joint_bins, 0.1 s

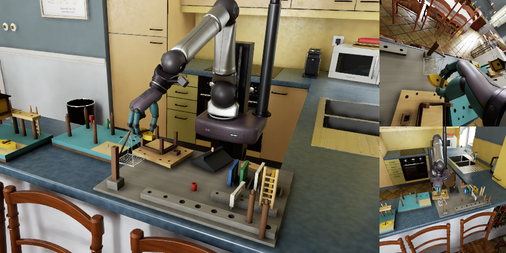R joints -5 13 -14 104 -19 31 36, 553 -96 125, -1 0 -100, 86 -51 -1, 25, tips 15 27 124, 23 67 125, 6 67 125, -10 42 56, -22 42 51. Torso joints 642. Base. Camera 1315 393 496, -85 -37 -36, -41 91 3

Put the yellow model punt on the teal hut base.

157 130 144 128 160 124 75 28 128 128 128 128 128 128 128 128 128 128 128 128 128 128 128 128 128 128 128
